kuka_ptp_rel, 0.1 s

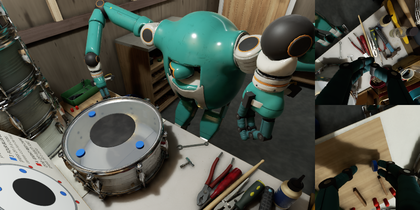R joints 38 113 -44 127 99 -45 -40, 347 -385 786, 6 17 -98, 32 93 18, 46, tips 0 -32 145, 12 31 146, -12 31 147. L joints 84 106 -36 123 -65 100 99, 370 349 1029, 1 1 -100, 61 80 1, 0, tips 0 -1 139, 12 7 141, -12 0 145. Torso joints 404. Base. Camera 718 385 1378, -55 -54 -64, -65 75 -7

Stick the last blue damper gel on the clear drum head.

R: PTP_REL {A1 -0.16, A2 0.42, A3 -0.26, A4 -0.17, A5 0.54, A6 0.44, A7 -0.76}
